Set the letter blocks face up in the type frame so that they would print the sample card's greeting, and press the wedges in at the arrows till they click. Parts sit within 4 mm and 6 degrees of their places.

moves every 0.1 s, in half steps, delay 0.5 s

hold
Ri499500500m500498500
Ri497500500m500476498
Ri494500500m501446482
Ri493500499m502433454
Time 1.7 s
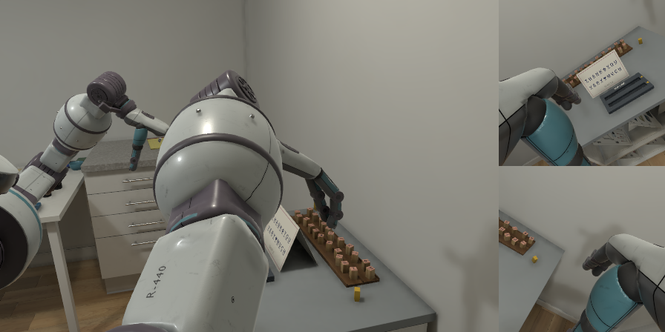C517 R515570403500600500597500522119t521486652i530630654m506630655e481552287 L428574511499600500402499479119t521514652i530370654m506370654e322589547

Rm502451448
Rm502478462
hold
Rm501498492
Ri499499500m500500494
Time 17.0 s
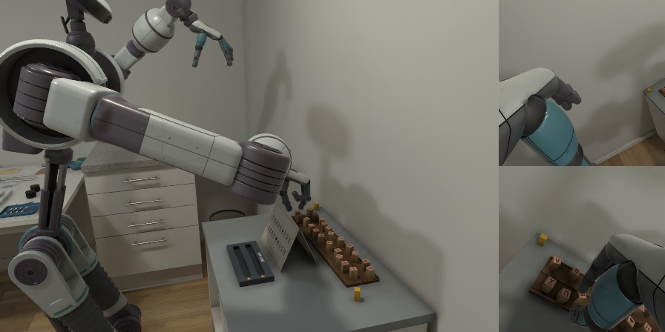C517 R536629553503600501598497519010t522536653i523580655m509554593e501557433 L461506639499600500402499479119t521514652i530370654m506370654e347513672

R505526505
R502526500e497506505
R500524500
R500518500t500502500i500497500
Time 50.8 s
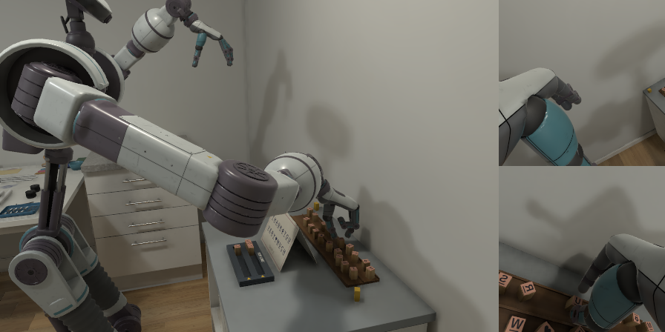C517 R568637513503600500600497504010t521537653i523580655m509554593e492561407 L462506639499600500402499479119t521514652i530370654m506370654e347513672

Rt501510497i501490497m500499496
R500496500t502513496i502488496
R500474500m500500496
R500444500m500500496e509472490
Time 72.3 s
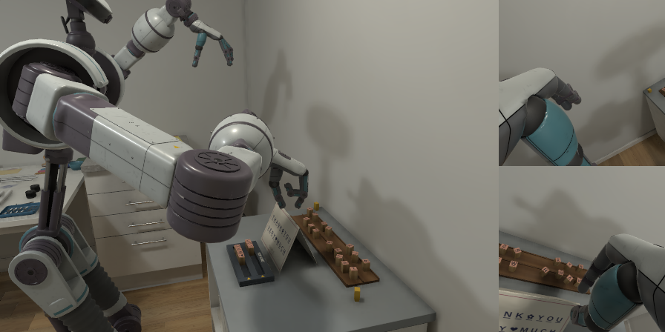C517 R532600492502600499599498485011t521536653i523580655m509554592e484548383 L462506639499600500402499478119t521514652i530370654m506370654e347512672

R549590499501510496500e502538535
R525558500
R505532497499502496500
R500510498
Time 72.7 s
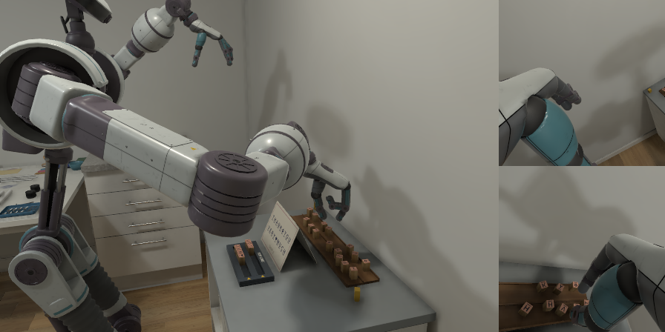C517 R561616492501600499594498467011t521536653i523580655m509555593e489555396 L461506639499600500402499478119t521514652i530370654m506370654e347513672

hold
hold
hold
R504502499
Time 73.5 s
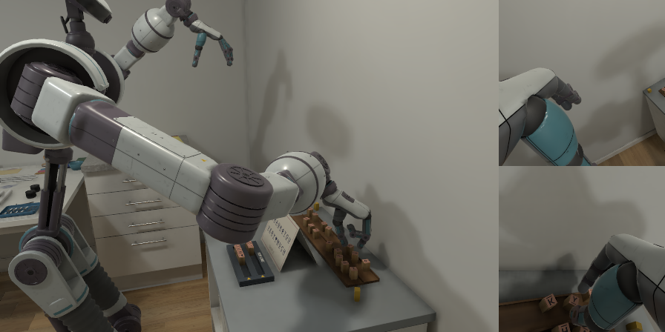C517 R571632491503600498592496460011t521536653i523580655m509555593e490561402 L461506639499600500402499479119t521514652i530370654m506370654e347513672

R502526499t500501500i500497500
R500522500t500505500i500494500
R500514500i501494500
R500506500t500504500i501494500
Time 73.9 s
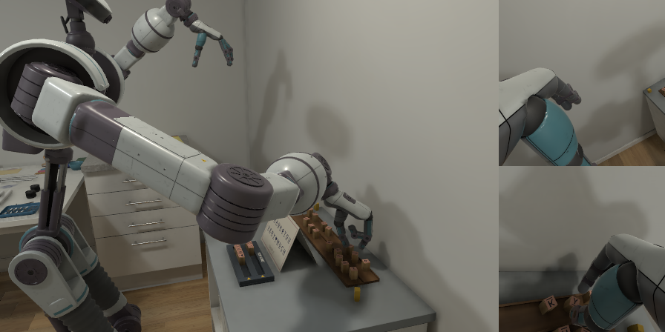C517 R572634491503600498592497461011t521536653i523580655m509555593e490562402 L461506639499600500402499479119t521514652i530370654m506370654e347513672

Rt500499500i500498500
Rt501504499i501494498m500500499
Rt501509498i501491497m500499496
R500496500t501513497i502489496
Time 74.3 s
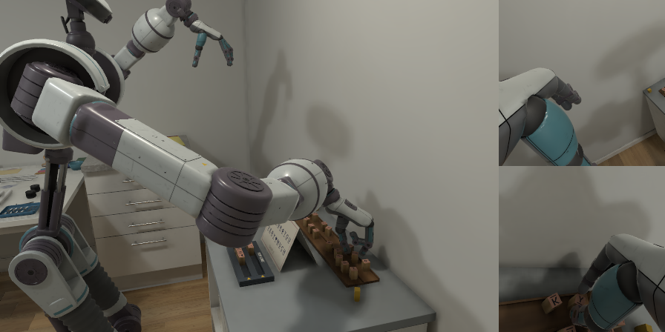C517 R573639491503600498592497461007t521538653i524576655m509555593e489564403 L462506639499600500402499479119t521514652i530370654m506370654e347513672

R500474500m500500496e504484493
R500444500t501513496i502488496m500500496e507472487
R496404499500498500500m500500496e509458479
R484378500502496500500m500500496e506450473
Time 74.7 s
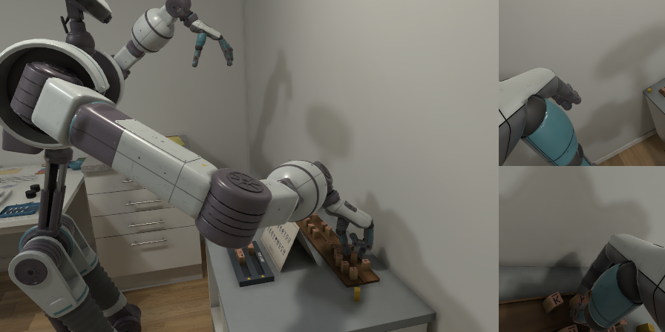C517 R573639491503600498592496461005t521539653i524573655m509555592e489564403 L461506639499600500402499479119t521514652i530370654m506370654e347513672

R457360498502492500500e501442459
R425366497500486502500t502511497m500500496e491444449
R390396495500480502500e480458438
R370428494500474502500t502512497m500500496e470470434
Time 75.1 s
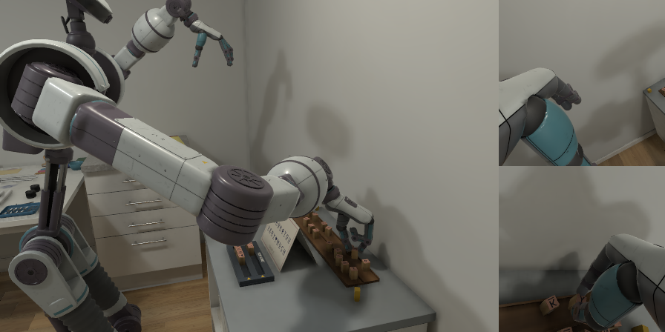C517 R573634491503600498592496461003t521540653i524573655m509554588e490561402 L462506639499600500402499479119t521514652i530370654m506370654e347513672

R356468493499472504500e464484434
R354490493499472504500e459492439
R352514492499472504500m500501499e455502444
R350536494499472504500e454510450
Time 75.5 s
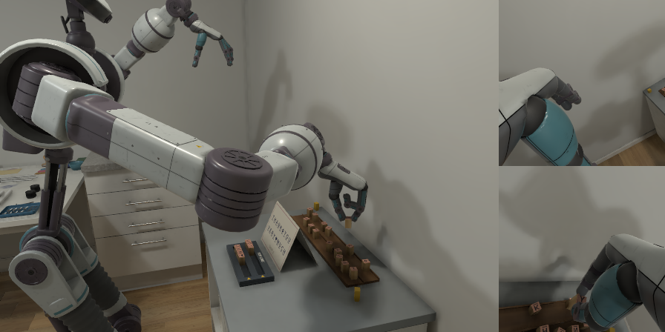C517 R562604490504600499595496468003t521540653i524573655m509554582e488548390 L462506639499600499402499479119t521514652i530370654m506370654e347513672

R350570494499472504500e453526456
R356596493499472504500e449538462
R374614493501476504500e451548470
R398610497501480502500e457546480
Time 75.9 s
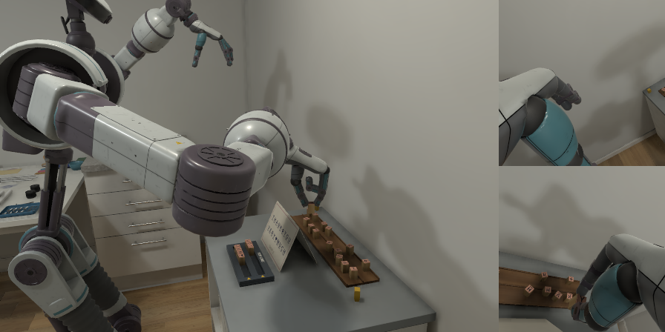C517 R532598489505600500599495488003t521540653i524573655m509554579e480546377 L461506639499600499402499479119t521514652i530370654m506370654e347513672

R435592497501486502500e470536489
R466564498e481524495
R488534499500498502500
hold
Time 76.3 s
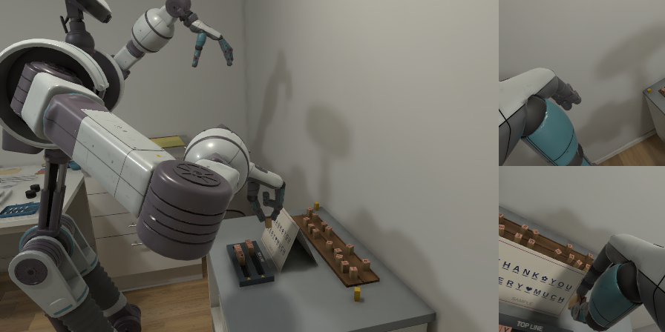C517 R502613488504600500600496508004t521540653i524573655m509555579e470554369 L461506639499600499402499479119t521514652i530370654m506370654e347513672

R500502500
hold
hold
R500504500
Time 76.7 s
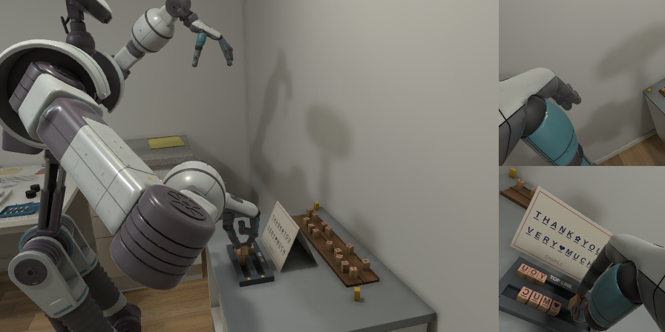C517 R490630487503600500599497515004t521540653i524573655m509555579e465560368 L461506639499600500402499479119t521514652i530370654m506370654e347513672

R500508502500502498500
R500514502
R498520501500502498500
R499524504
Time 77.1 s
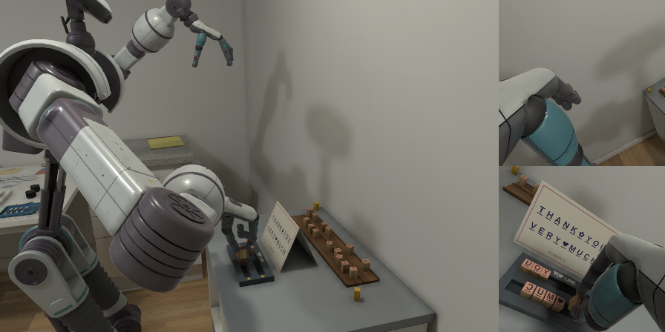C517 R490631487503600500599497516004t521540653i524573655m509555579e465560368 L461506639499600500402499479119t521514652i530370654m506370654e347513672

R499526504
R499524504
R500522502t502509498i501492498
R500516500t501503499i501497499
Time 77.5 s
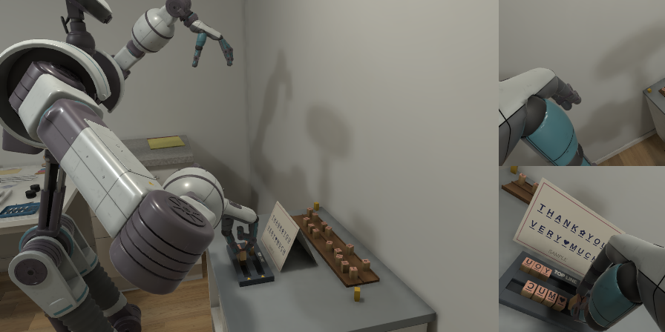C517 R490633488504600500599496514004t521540653i524573655m509555579e465562369 L461506639499600500402499479119t521514652i530370654m506370654e347513672

R500512500t500499500i500501500
hold
Rt500499500
Rt500499500i500501500
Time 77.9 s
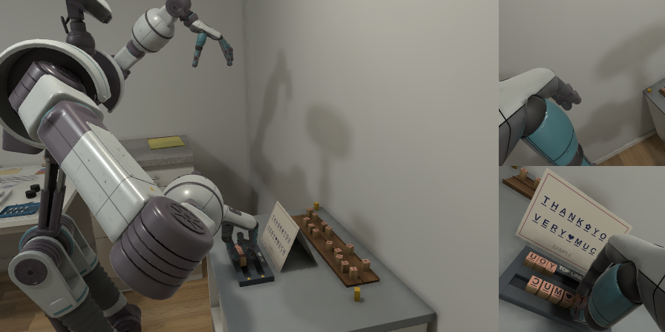C517 R490639488504600500599496514004t521540653i524573655m509555579e464564370 L461506639499600500402499479119t521514652i530370654m506370654e347513672

Rt500497500i500503500
Rt500499500i500501500
Rt500496500i499504500m500500501
R500498500i499505500m500499506
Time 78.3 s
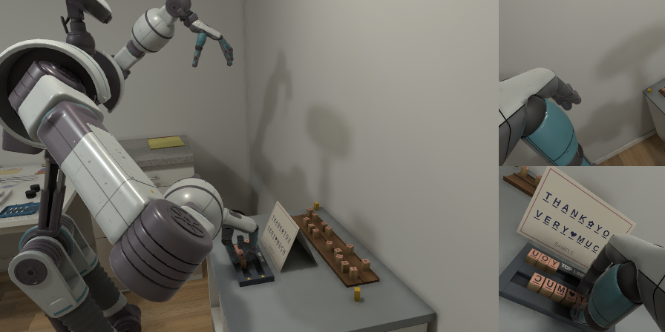C517 R490640489504600500599496514006t521538653i524575655m509555579e464565370 L461506639499600500402499479119t521514652i530370654m506370654e347513672

Rt500498500m500499505
Rm500499509
Rm500501505
Rm500501505
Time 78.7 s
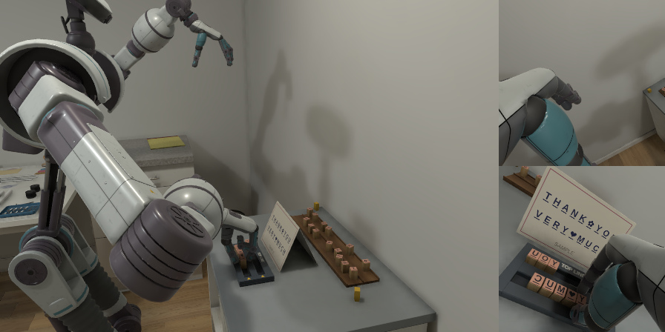C517 R490640488504600500599496514009t521536653i524577655m509555579e464565370 L461506639499600500402499479119t521514652i530370654m506370654e347513672

Rm500500503
R500498500m500500503
Rm500500503
hold
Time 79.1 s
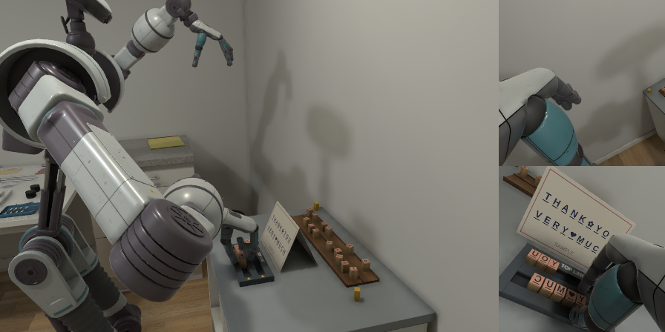C517 R490640489504600500599496514013t521534653i523582655m509554588e464565370 L461506639499600500402499479119t521514652i530370654m506370654e347513672

hold
R500474500e507484497
R502442500e513472497
R509400506500502500500e522462501
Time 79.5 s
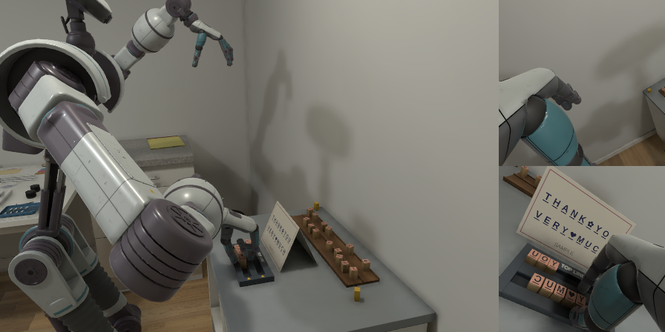C517 R490639489504600500599496514014t521534653i523582655m509555592e464565370 L461506639499600500402499479119t521514652i530370654m506370654e347513672

R520376513500508502500e536462513
R548362532500516500500e560464543
R573372550498524500500t500502500i500497500e579472574
R600404566498532501500t501502500e589488603
R616440576498538501500t501506499i501494499m500500499e585502620
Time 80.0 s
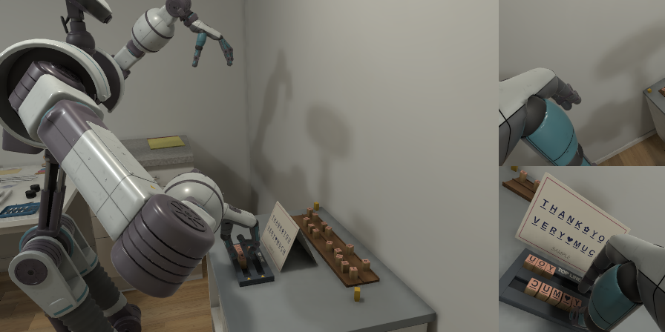C517 R490632488504600500599496514014t521534653i523582655m509555592e466560369 L461506639499600500402499478119t521514652i530370654m506370654e347513672

R621474582498542501500t500502500i500499500m500500501e577516629
R623490582499542498500t500501500e564516630
R623512582499542498500e552520629
R623532582499542498500e539522630
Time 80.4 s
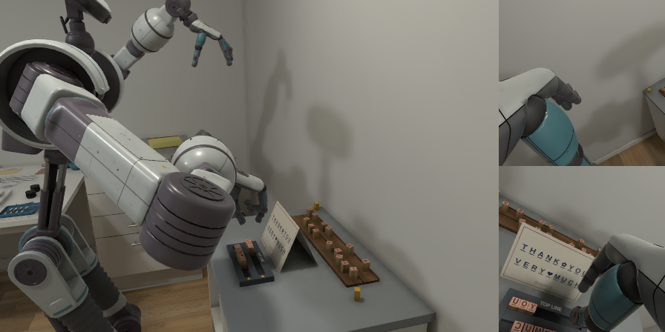C517 R501605496505600501600495501012t521535653i523580655m509555592e481554382 L461506639499600500402499478119t521514652i530370654m506370654e347512672

R621566581500540498500e527532632
R617594579501540496500e515540629
R601614567499534496500e505546618
R582612554499528496500e495542601
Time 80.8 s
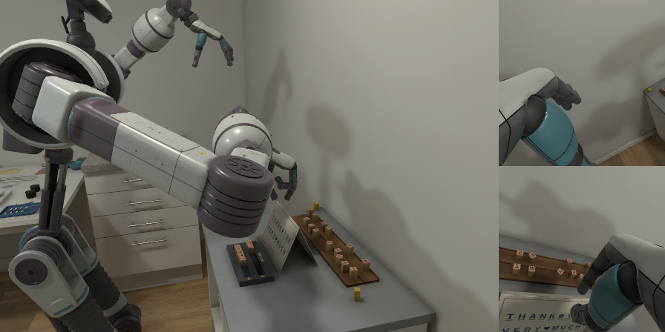C517 R526600512503600499596497472008t521538653i523578655m509555593e494558408 L462506639499600500402499478119t521514652i530370654m506370654e347512672

R550592532501518496500e490534568
R525564516501508494500
R507534504
R501514502
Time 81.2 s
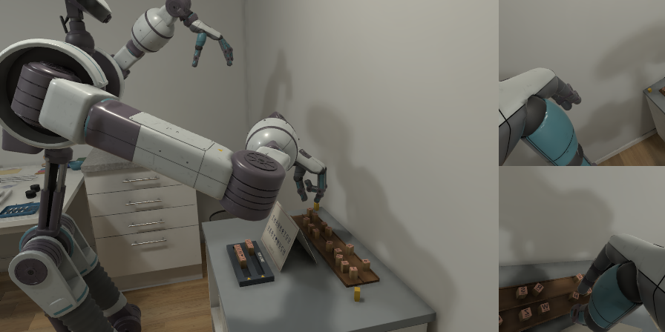C517 R550615528501600498584498445009t521538653i523578655m509555593e498565435 L461506639499600500402499478119t521514652i530370654m506370654e347512672

hold
hold
R500502500
hold
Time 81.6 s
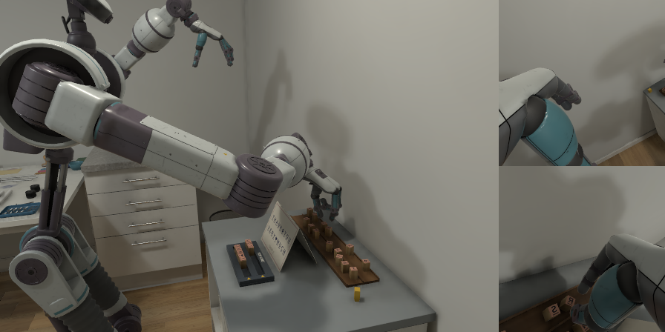C517 R560632534501600497577497437009t521538653i523578655m509555593e497570445 L462506639499600500402499479119t521514652i530370654m506370654e347513672

R500500498
R505502495
R508508494
R508516492
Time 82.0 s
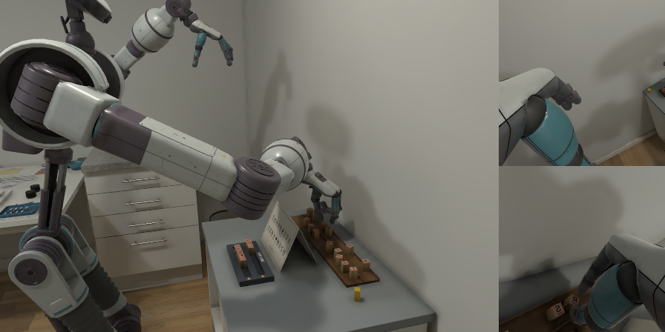C517 R560632534503600498577496437009t521538653i523578655m509555593e497570445 L461506639499600500402499479119t521514652i530370654m506370654e347513672

R506524493
R503528497
R500524500t500503500i501496500
R500518502t500504500i501494500
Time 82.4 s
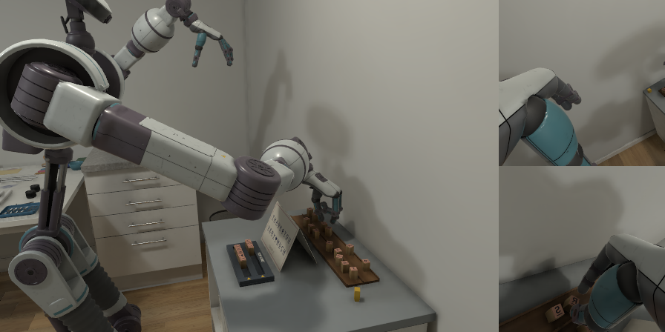C517 R561633533503600498577496437009t521538653i523578655m509555593e497570444 L461506639499600500402499479119t521514652i530370654m506370654e347513672

R500510500t500504500i501494500
R500506500t500501500i500499500
Rt500504499i500495498m500500499
Rt501508498i501491497m500499496
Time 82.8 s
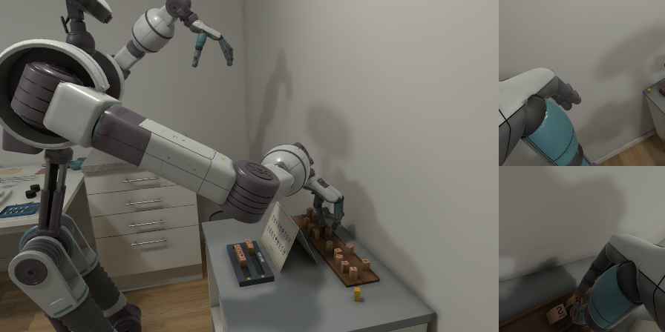C517 R562638532503600498577496437008t521538653i523578655m509555593e495573445 L462506639499600500402499479119t521514652i530370654m506370654e347513672

Rt501512497i502487496
R500486500i502488496m500499496
R500462500m500500496e512478494
R498424500m500500496e518464486
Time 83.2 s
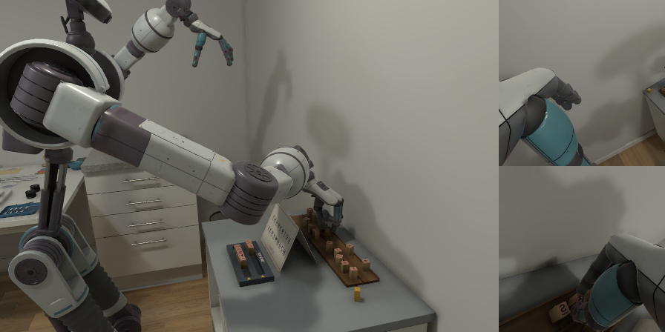C517 R562639532503600498577496437005t521540653i524575655m509555593e495573445 L461506639499600500402499479119t521514652i530370654m506370654e347513672

R495388495500498500500t502512497i502489497m500500496e521452478
R477368482500492502500e520448457
R453358464500482502500t502513496m500500496e514446429
R421380443500474502500e503456400
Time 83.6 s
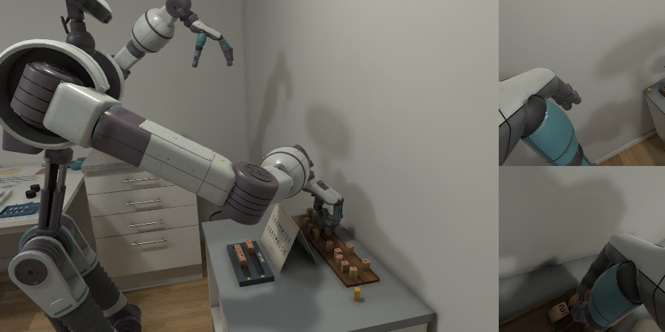C517 R562636532503600498577496437003t521540653i524573655m509554588e496572444 L462506639499600500402499479119t521514652i530370654m506370654e347513672

R396410425500466502500m500500496e488468376
R380448415499460504500e472480364
R373478409499458504500t502511497m500501498e459486359
R371506408499458504500e444490360
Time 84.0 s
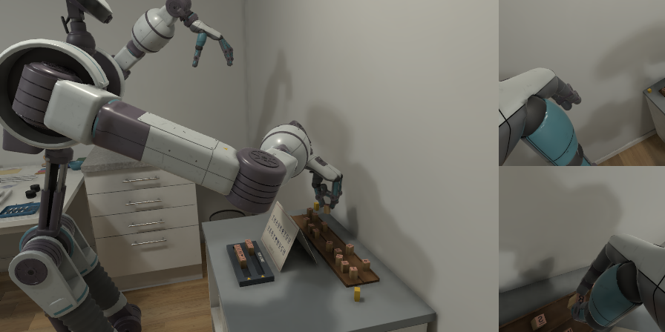C517 R557611529504600498581496442003t521540653i524573655m509554584e500561435 L462506639499600499402499479119t521514652i530370654m506370654e347513672

R371526410499458504500m500502499e432492361
R373550411499458504500e419494362
R373582411499458504500e403500362
R382606417501460504500e396506375
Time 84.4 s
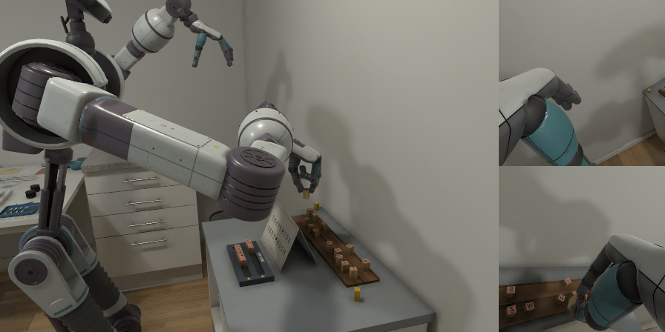C517 R533597513505600499594495466003t521541653i524574655m509554580e495556408 L461506639499600499402499479119t521514652i530370654m506370654e347513672

R399614429501466504500e401506397
R426604448501476504500e424508429
R457580472501486502500e452506460
R480552487
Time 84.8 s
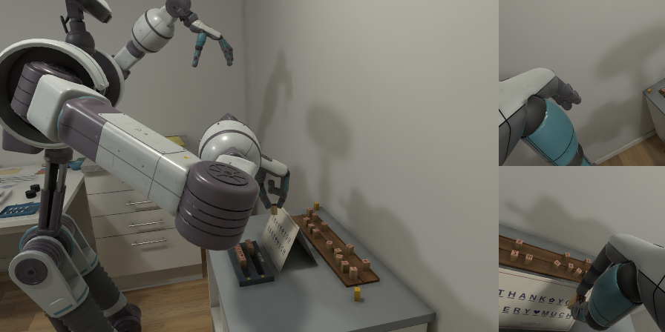C517 R507607494505600500600495496004t521541653i524574655m509556579e478555380 L461507639499600499402499479119t521514652i530370654m506370654e347513672

R495522497
R498506500
hold
hold
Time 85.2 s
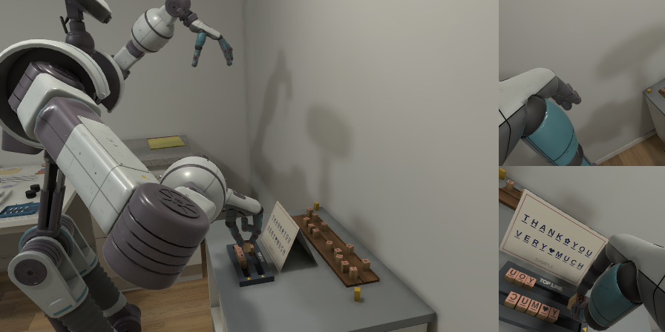C517 R491628483503600501599496514004t521541653i524574655m509556579e463557364 L461506639499600499402499479119t521514652i530370654m506370654e347513672

R500504498500498500500
R500510500499498498500
R500516500499500496500
R500520500
R500524500500500498500
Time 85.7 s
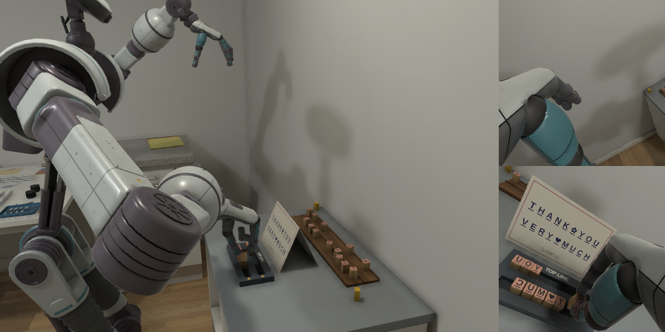C517 R490631483503600501599497514004t521541653i524574655m509556579e461558364 L461506639499600500402499479119t521514652i530370654m506370654e347513672

R499524504
R497524503
R500522502t502509497i501491497
R500518500t500503499i500497499
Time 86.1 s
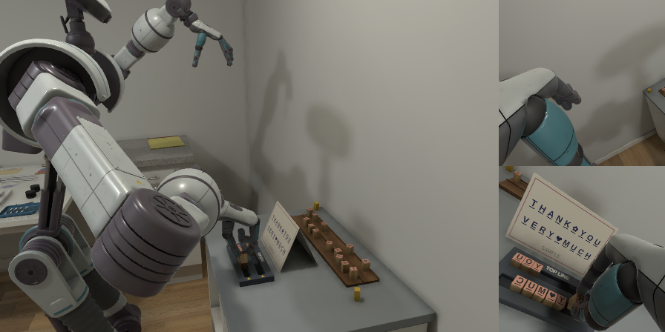C517 R491633483505600500599495515004t521541653i524574655m509556579e461559364 L461506639499600500402499479119t521514652i530370654m506370654e347513672

R500512500t500499500i500501500
hold
Rt500499500i500501500
Rt500499500
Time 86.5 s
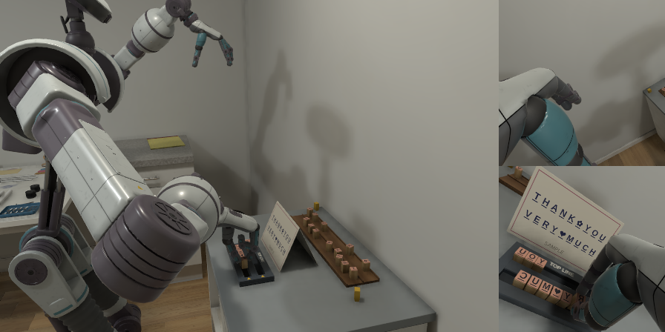C517 R490638483505600500599495515004t521541653i524574655m509556579e460562365 L461506639499600500402499479119t521514652i530370654m506370654e347513672

Rt500497500i500503500
Rt500495500i499505500
R500494500t500497500m500500501
R500474500t500499500m500499506e509486498
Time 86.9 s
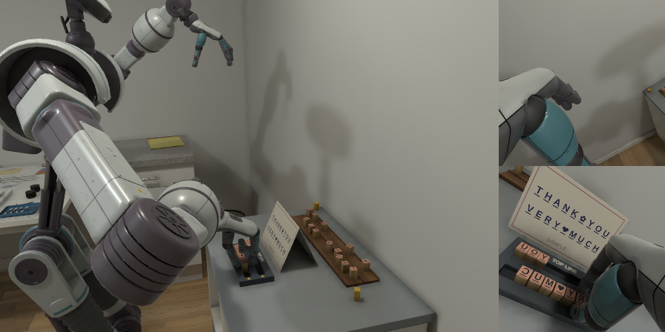C517 R491640483505600501599495515006t521539653i524575655m509556579e460563365 L461506639499600500402499479119t521514652i530370654m506370654e347513672

R501444504t500501500m500498509e515476499
R506406518500502500500m500499505e527472508
R517376535500506500500i500499499m500498505e547474529
R535362560500512502500m500499504e577482565
